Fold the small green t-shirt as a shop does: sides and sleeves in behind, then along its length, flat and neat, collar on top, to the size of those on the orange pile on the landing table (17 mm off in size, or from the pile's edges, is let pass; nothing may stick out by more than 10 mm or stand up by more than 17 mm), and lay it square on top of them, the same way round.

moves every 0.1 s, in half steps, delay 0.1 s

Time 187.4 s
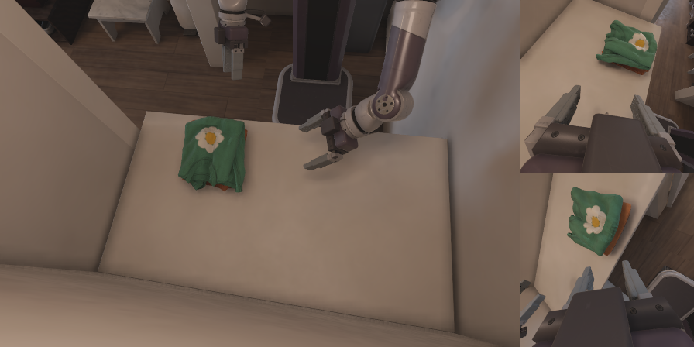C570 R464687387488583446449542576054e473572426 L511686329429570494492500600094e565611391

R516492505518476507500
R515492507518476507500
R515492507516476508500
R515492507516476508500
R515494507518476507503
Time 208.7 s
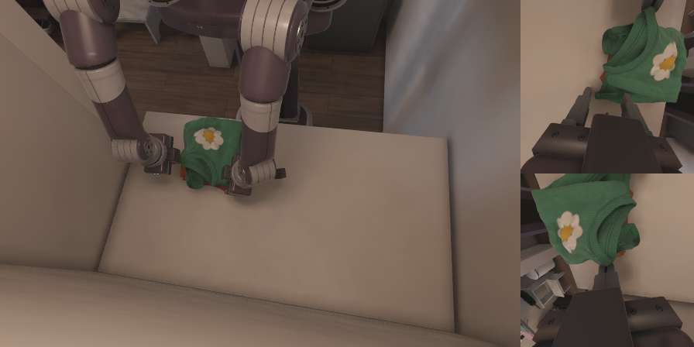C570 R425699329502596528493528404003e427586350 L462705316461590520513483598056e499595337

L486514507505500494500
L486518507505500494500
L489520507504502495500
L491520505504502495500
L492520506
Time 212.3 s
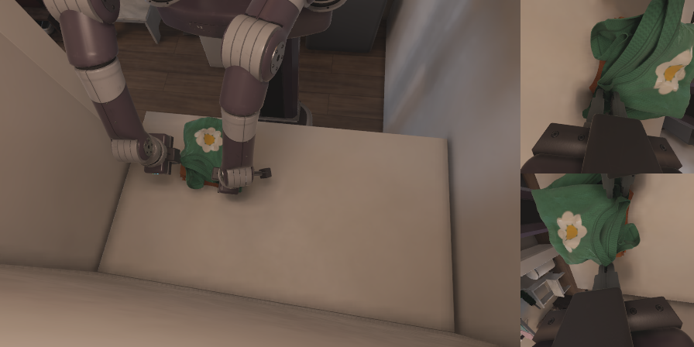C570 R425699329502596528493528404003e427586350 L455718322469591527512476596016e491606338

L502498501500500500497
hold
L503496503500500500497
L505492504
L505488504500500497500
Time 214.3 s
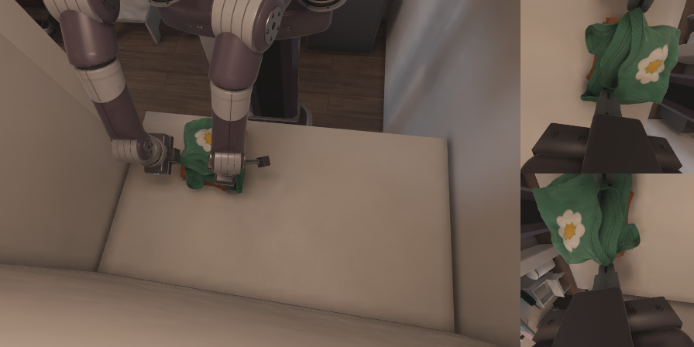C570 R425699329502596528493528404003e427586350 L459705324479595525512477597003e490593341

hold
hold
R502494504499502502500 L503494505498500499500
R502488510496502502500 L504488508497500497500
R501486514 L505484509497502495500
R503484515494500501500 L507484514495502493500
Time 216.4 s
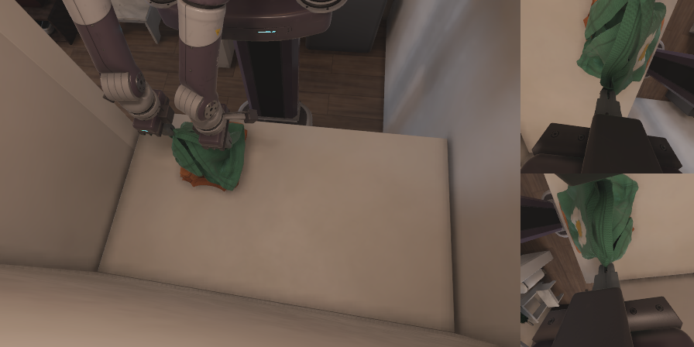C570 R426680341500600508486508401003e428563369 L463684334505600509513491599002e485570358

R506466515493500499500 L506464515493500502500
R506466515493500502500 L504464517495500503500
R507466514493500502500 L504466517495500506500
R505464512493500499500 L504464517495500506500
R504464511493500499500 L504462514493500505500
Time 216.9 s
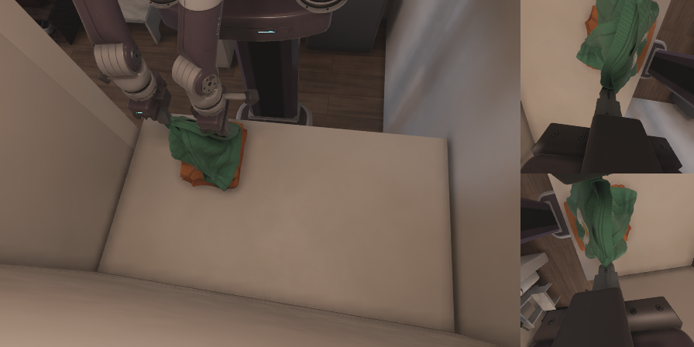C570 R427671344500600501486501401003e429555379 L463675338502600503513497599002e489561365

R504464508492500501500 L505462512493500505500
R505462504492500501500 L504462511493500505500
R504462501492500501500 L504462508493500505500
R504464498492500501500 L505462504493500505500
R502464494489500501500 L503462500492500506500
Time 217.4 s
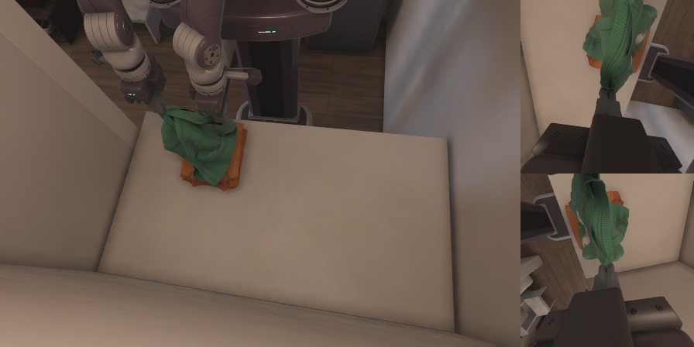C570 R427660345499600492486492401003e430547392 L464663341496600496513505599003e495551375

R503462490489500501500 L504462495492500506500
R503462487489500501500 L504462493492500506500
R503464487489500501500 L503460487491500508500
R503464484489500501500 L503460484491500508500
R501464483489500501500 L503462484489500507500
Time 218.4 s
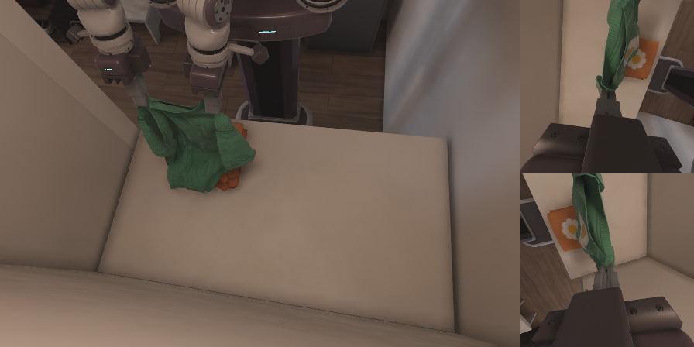C570 R426642337498596472487472405003e430542406 L464644334484597480511522597002e506542385

R502470478489500501500e500492510 L501468480491500505500e511496514
R501470477489500501500e499500507 L502468478491500505500e508494509
R501470477490500500500 L501468477491500505500
R501470477492500501500 L502470476491500505500
R502472478490500502500 L502470476491500505500
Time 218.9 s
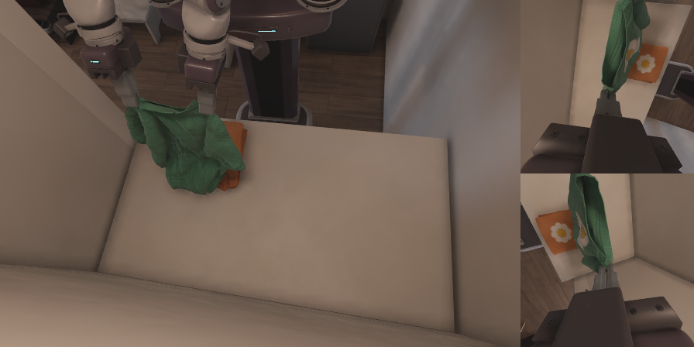C570 R426633331498593464487464408003e430539408 L463635328479594472510531595003e510541388

R502472478489500501500 L502470476491498505500
R502472478490500500500 L501472477492498504500
R502472478492500501500 L501472477492500504500
R501474480492500501500 L502472478492500504500
R502476481492500501500 L502472478492500504500
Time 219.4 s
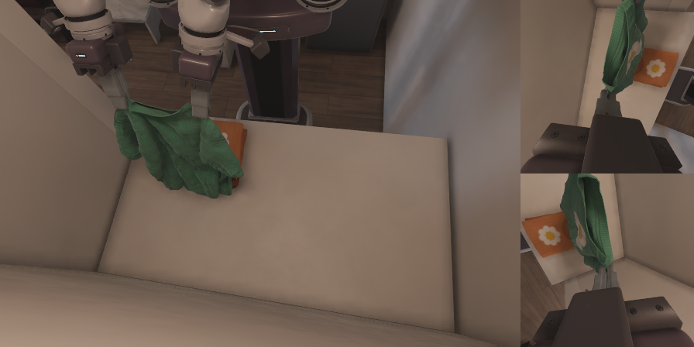C570 R425626325498590456487456411003e430539410 L462627321476590465508538592003e512540390

R502476481492500501500 L502474478492500504500
R504476480493500502500 L502476481492500504500
R502476481494500501500 L502476481493500502500
R502476481494500501500 L504476480493500502500
R502478481493500499500 L504478480495500503500
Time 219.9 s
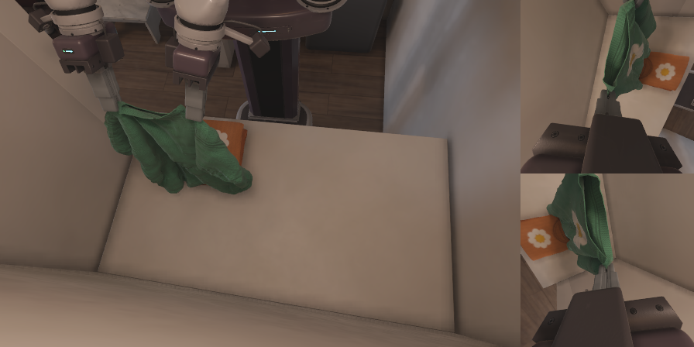C570 R425620320497587450487450414003e430538410 L462620316473587459507545589003e513539391

R503480484493500499500 L502478481495498503500
R503480484493500502500 L501478483493498502500
R503480484493500502500 L503480484493500502500
R504480485494500501500 L504482485495500503500
R503482487494500501500 L504482485495500503500
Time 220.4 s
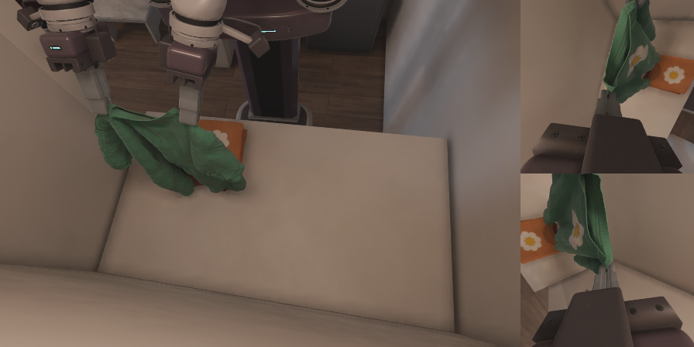C570 R425614315497584445488445417003e430538410 L462615311472584454505549587003e513539391

R503484487 L503484484
R503486487496500499500 L501484486496500502500
R505486488496500499500 L503486487496500502500
R503488490496500502500 L503486490496500502500
R504488493496500502500 L505488491496500502500
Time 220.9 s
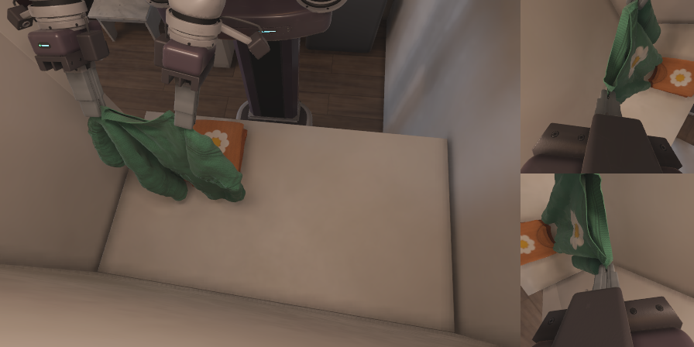C570 R424610312497581442488442419003e430538409 L462610307470582451504553585003e514539390

R504492495
hold
L503500500
R504500501
hold
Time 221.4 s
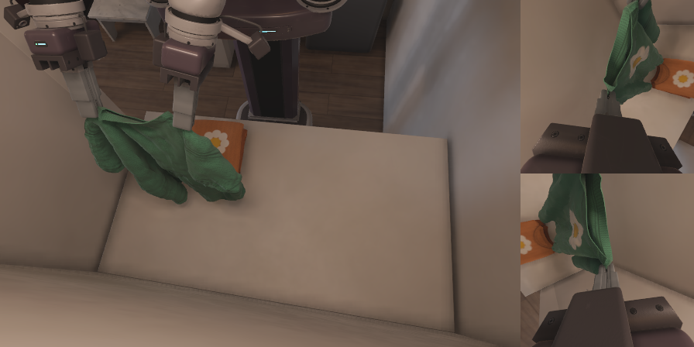C570 R424609311497581441488441420003e430538409 L462609306470581450504554584003e514539390

hold
hold
R506500499
L504500501
hold
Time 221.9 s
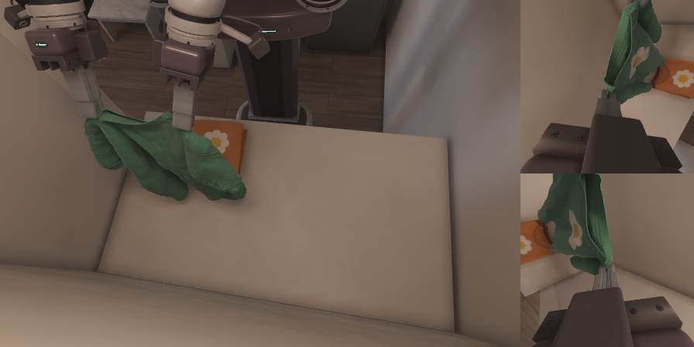C570 R424609311497581441488441420003e430538409 L462609306470581450504554584003e514539390

hold
hold
hold
hold
hold
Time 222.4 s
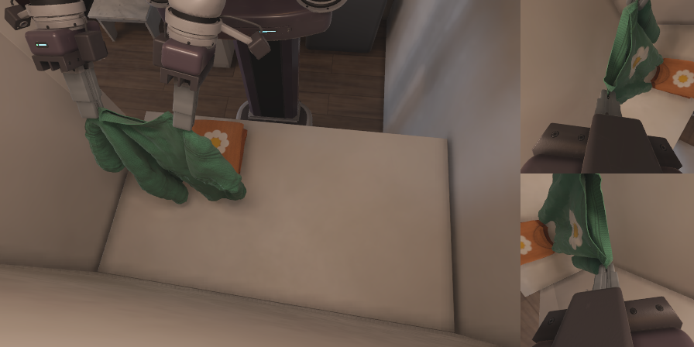C570 R424609311497581441488441420003e430538409 L462609306470581450504554584003e514539390

hold
hold
hold
hold
hold
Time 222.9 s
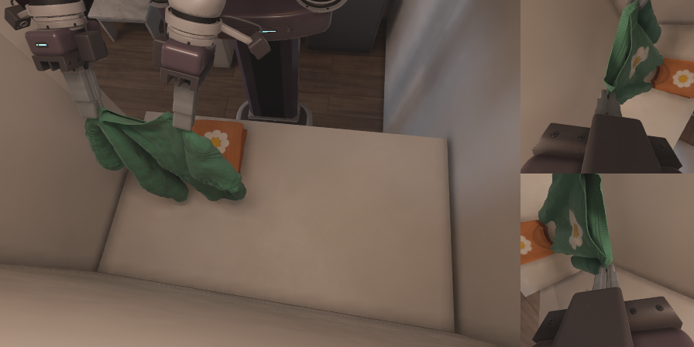C570 R424609311497581441488441420003e430538409 L462609306470581450504554584003e514539390

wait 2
B500501500
B499506500
B498517500
B497530500
B496543500
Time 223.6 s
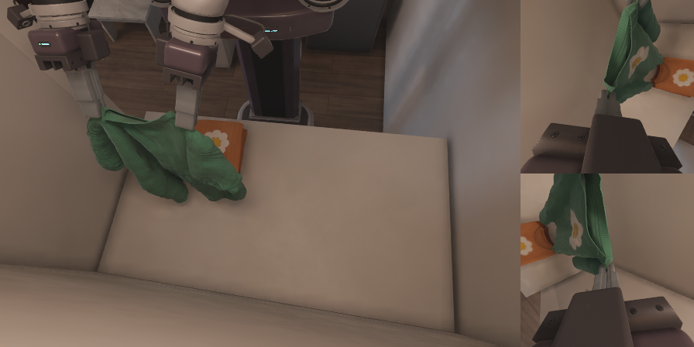C570 R427609311497581441488441420003e433538409 L464609306470581450504554584003e517539390

B495552500
B494559500
B494562500
R503500503 B494563500
B494561501
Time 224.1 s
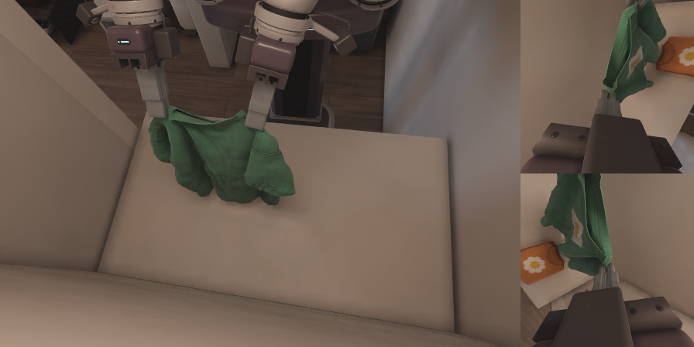C570 R456609310497581441488441420003e461538409 L493609305470581450504554584003e545539389

B494557500
L499502502 B495549500
B496540500
B497528500
B499515500
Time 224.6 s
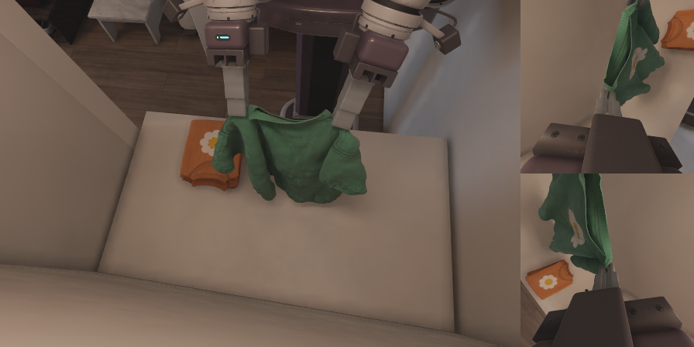C570 R486609309496581441488441420003e490538408 L523609304469581450504554584003e573539389

hold
hold
hold
hold
hold
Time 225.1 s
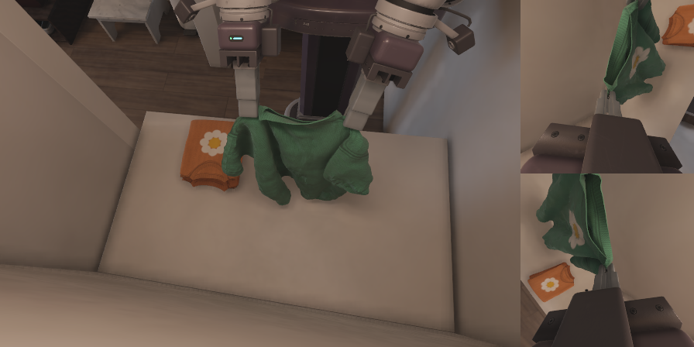C570 R488609309497581441488441420003e494538408 L525609304470581450504554584003e577539388

hold
hold
hold
hold
hold
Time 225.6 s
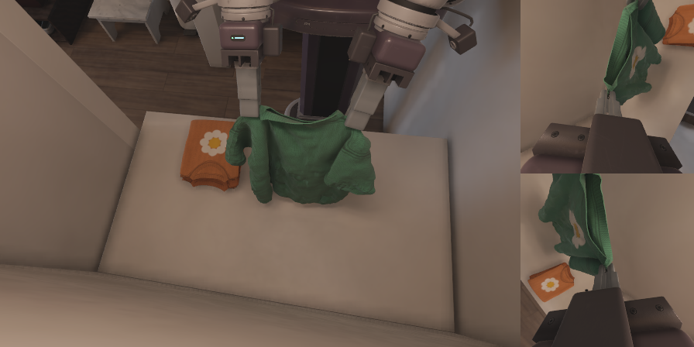C570 R489609309497581441488441420003e494538408 L526609304470581450504554584003e577539388

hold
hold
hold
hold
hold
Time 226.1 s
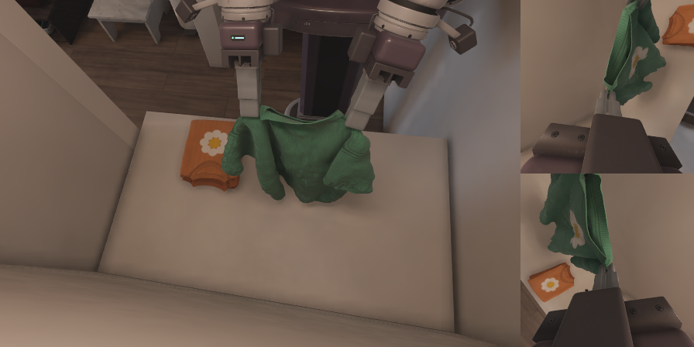C570 R489609309497581441488441420003e494538408 L526609304470581450504554584003e577539388

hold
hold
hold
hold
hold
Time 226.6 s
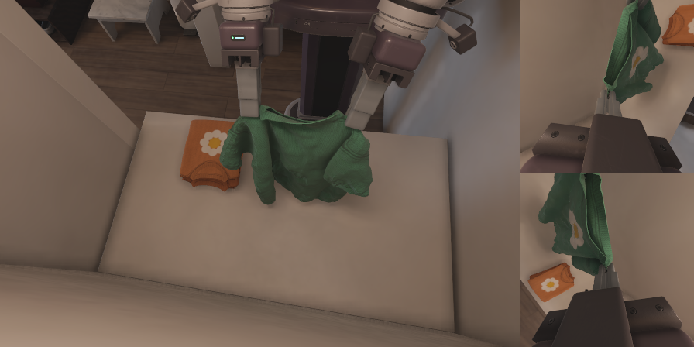C570 R489609309497581441488441420003e494538408 L526609304470581450504554584003e577539388

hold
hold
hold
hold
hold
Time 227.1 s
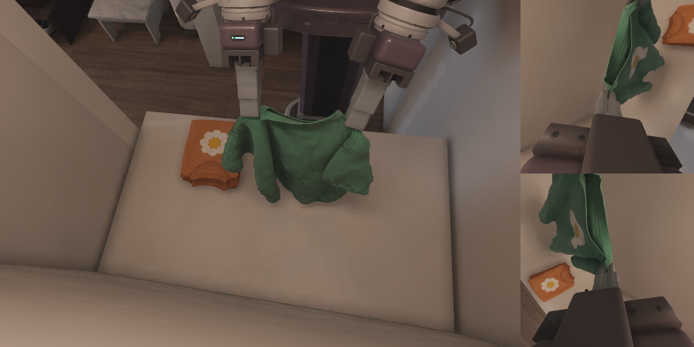C570 R489609309497581441488441420003e494538408 L526609304470581450504554584003e577539388

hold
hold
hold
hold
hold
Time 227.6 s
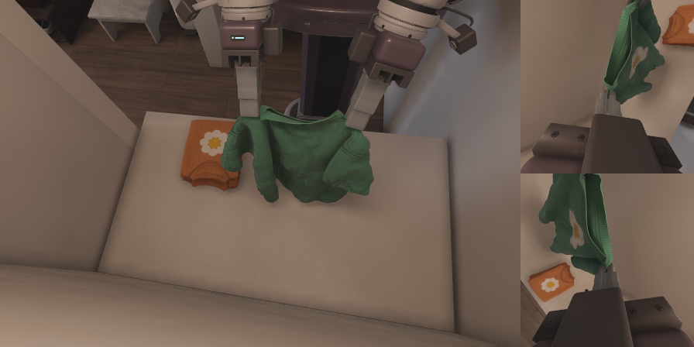C570 R489609309497581441488441420003e494538408 L526609304470581450504554584003e577539388

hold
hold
R504502495 L504502495
R507502488498500499500 L507502488498500499500
R510500482 L510500482
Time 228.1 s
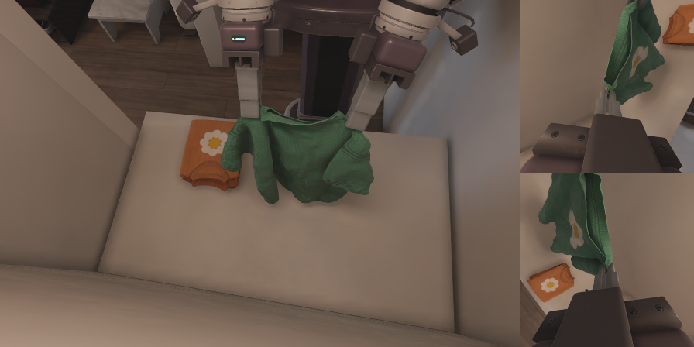C570 R489609308497581441488441420003e494538406 L527609303470581450504554584003e577539387

R511500480498500499500 L511500480496498499500
R511502480497498497500 L512500479496498499500
R512502479 L512502479497498497500
R512502476 L513502477497498497500
R512500473497500497500 L514502473
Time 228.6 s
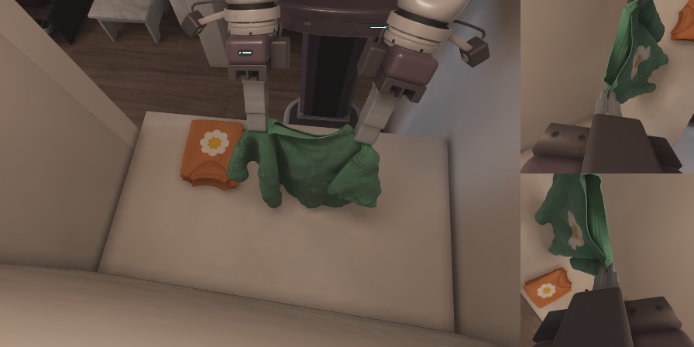C570 R492609302498580440488440421003e494539402 L529609298472580448504556583003e577540385

R513500472 L516502471496500499500
R516502471497498497500 L516502471494498498500
R516502471496498499500 L516500471495498496500
R515502469496500499500 L515500469495498496500
R514502467497500497500 L517502467494498498500
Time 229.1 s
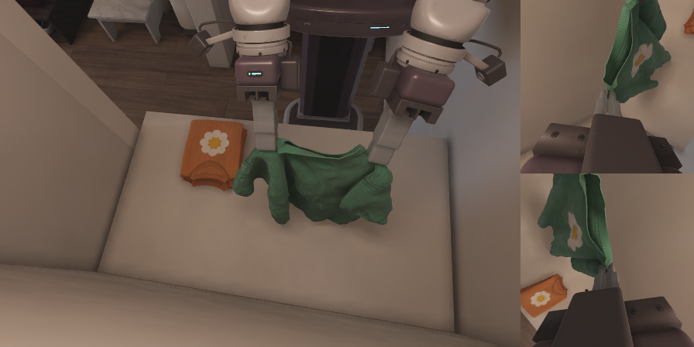C570 R496609294500578438487439422003e494540396 L533609289474579445504558581003e576541381

R515502466497498497500 L517502467494498498500
R517502467497498497500 L517502467494498498500
R517504467497500497500 L517502467495498496500
R515504466495500496500 L518502466495498496500
R514502465 L516502464494498498500
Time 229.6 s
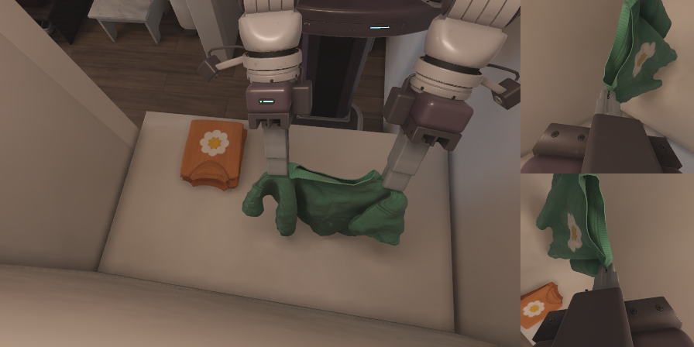C570 R500610285502577437486437423003e496543388 L537610280477577441505561579003e575543375

R515502463496498499500 L516504464
R516504464494498498500 L518504463494498498500
R518504463 L518504463
R516504464496500499500 L516504464494500498500
R514506465496500499500 L516506464494500498500
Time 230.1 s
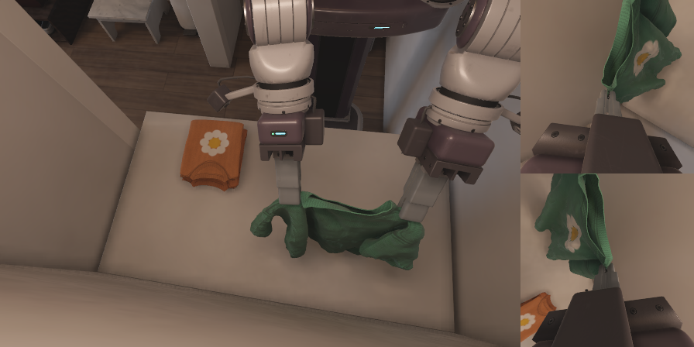C570 R504611274504575434486435425003e497547379 L541610269479575438505564576003e575547368

R514508465494500498500 L515508466494498498500
R514508467 L513508469494498498500
R511508470497500497500 L511506470
R510508475497498497500 L510508472496498499500
R508508478496498499500 L509510476496498499500
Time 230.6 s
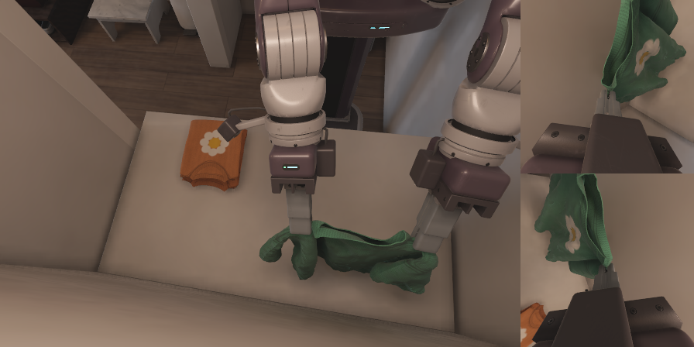C570 R507613264505573432485433427003e498552371 L545612260480573435505567574003e575551362

R506512479496500499500 L506512479
R505514484 L505514484498500499500
R504518485 L506516487
R503520487 L505522488498500499500
R503522490 L505522488498498499500
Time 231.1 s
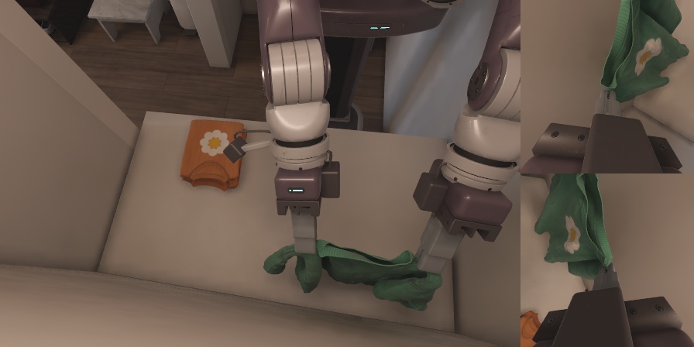C570 R509617259506572431485432428003e499557366 L546617254481572434506568573003e575555357

R504522493 L503522490
R502520494 L502520494498500499500
R501516496 L503518497
R502514504500500500500 L502516504
R501514511501500498500 L501514511503500500500
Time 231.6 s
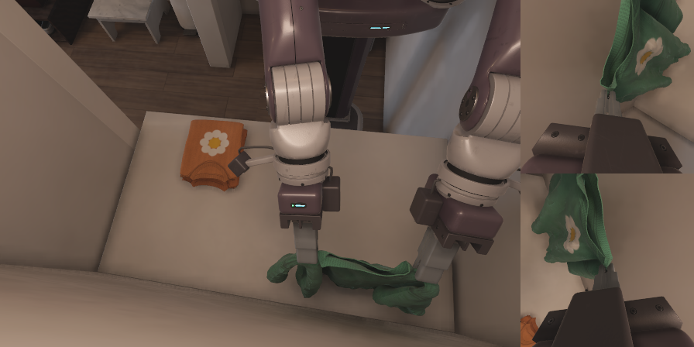C570 R509622256506572431485432428003e500560363 L547622251482572433506569572003e574558354

R502512517503500500500 L500512518
R502514520504500501500 L502514520503500500500
R504516521 L502516520503500500500
R504516521504500498500 L504516521504500498500
R502516523504500498500 L502518523504500498500
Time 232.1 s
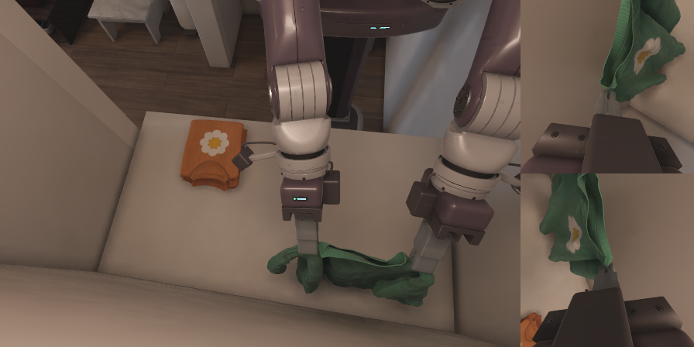C570 R510626260506574433485434426003e500559364 L548626255483574435506567574003e575557355

R501518524504500501500 L503518525504500498500
R503518525504498501500 L503518525504500501500
R504518527506498499500 L503518525506500499500
R504520527506500499500 L504518527506500499500
R503520528506500499500 L503518528506500499500
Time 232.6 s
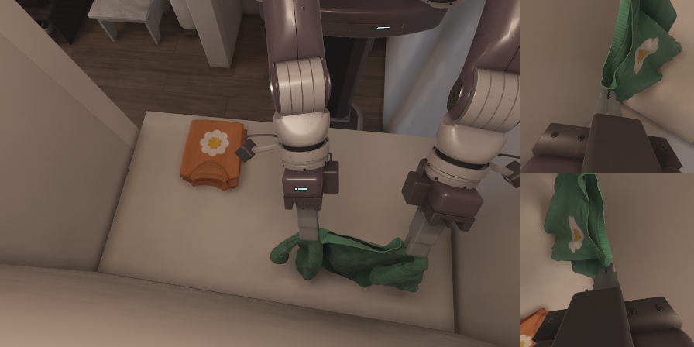C570 R511631266507577436485438423003e500558366 L548631262483577438507563577003e575556357

R503520531506500499500 L503522531506500499500
R505522532507500501500 L503522531507500498500
R505520532507500501500 L505520532507500498500
R505522532507500501500 L505522532507500498500
R505524532507500498500 L503524534506500499500
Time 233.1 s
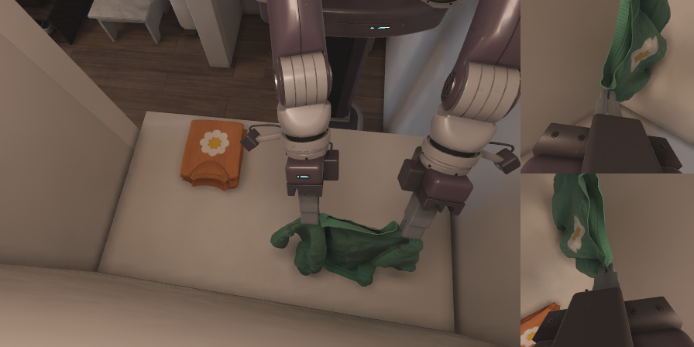C570 R512636274507580441485442420003e500556368 L549636269484580443507559580003e575554359

R505524532507500498500 L503524534506500499500
R503526534507500501500 L503526534507502498500
R505526535507498501500 L503526534507502498500
R503526534507498501500 L503526534507500498500
R503528534507500501500 L503528534508500499500
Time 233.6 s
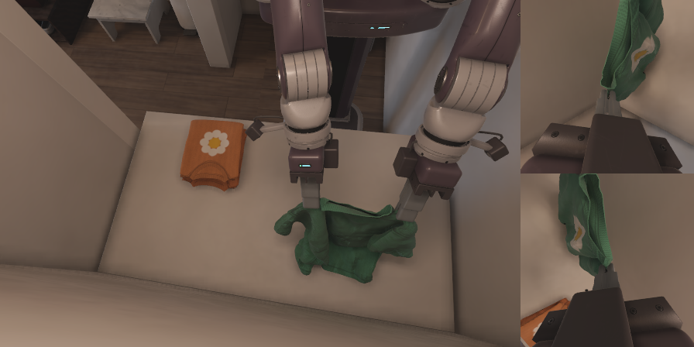C570 R513643283507584447486448416003e501555371 L551643279485584448509554584003e575553361

R503530534508500499500 L503530534508500499500
R505532535508500499500 L505532532508500499500
R506530533507500501500 L503532534507500498500
R506532533507500501500 L505532535507500498500
R505534535510500500500 L505532535508500496500
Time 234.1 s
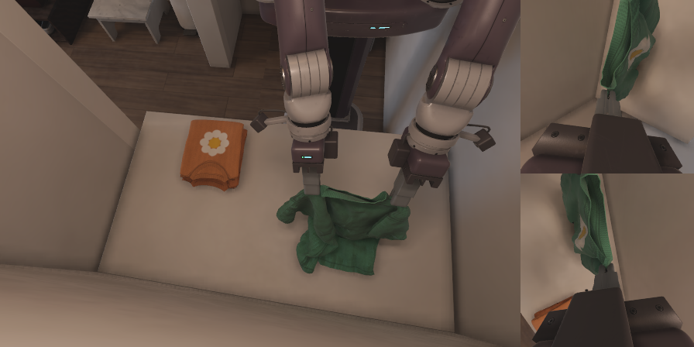C570 R514651292507588453486454413003e502555371 L552651287486588454509548587002e575553362

R503532534508500499500 L505530532510500498500
R502518520 L502520520
R501506508
R500502503502500501500
L500500503
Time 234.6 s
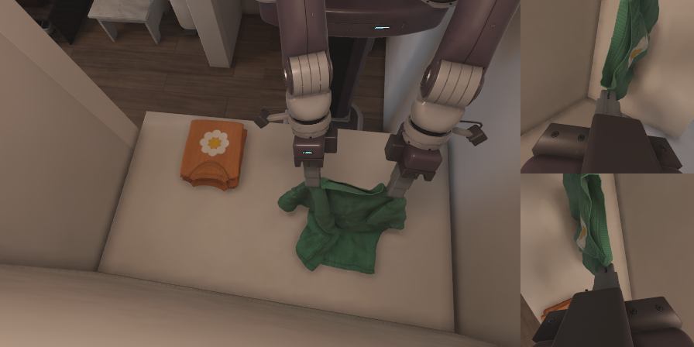C570 R515656296507589456485457411003e502556371 L552656291487590458510544589002e574554361

hold
hold
hold
R497500503 L499502502
R495502503 L496502502
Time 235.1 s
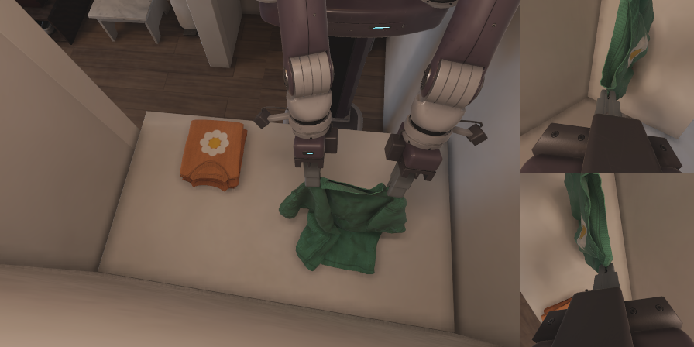C570 R515656296507590456486458411003e502556371 L552655291487590458510544589002e574554361

hold
hold
hold
hold
R501506508 L501506508
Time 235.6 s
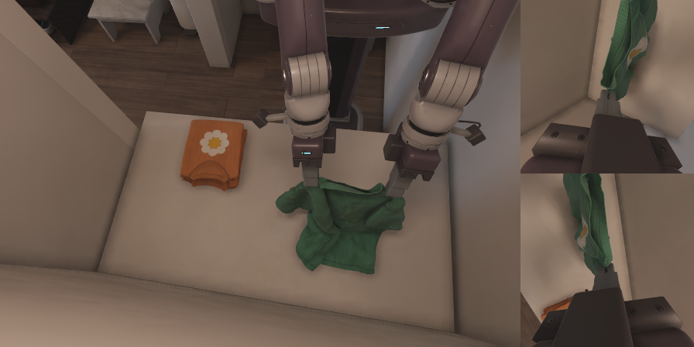C570 R514656296507590456486458411003e502556371 L552656291487590458510544589002e574554361

R501512514503500500500 L501514514503500500500
R503516518504500501500 L503518518504500498500
R505520519506500499500 L502518520504500498500
R504522521506500499500 L504520521506500499500
R502522523506500499500 L504524524506500499500
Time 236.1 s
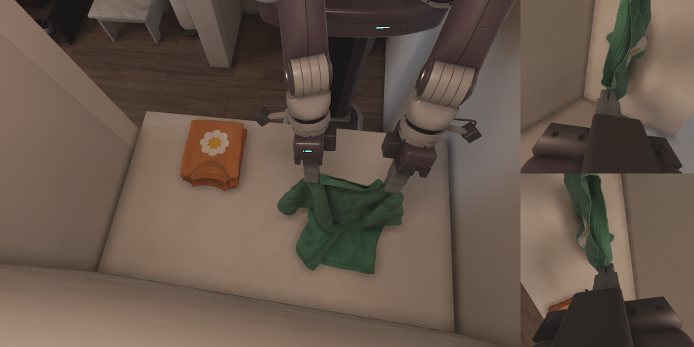C570 R515660300507591459486461409003e502557371 L552659295488591460510541591002e574555361

R504524524506500499500 L504526524507500498500
R505526525507500501500 L503526525507500498500
R506528528507500501500 L504526527507500498500
R506528528507500501500 L506528528507500498500
R504530529507498501500 L504530529507500498500
